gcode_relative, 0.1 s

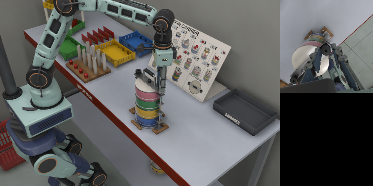R 366 -394 246, 1 0 -100, -51 -86 0, 31. Base. Camera -319 -1124 1011, 48 61 -63, 78 -62 0

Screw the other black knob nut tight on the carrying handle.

G91 G1 X-0.1 Y-1.0 Z0.5 A-0.2 B0.4 C11.3 S30.9
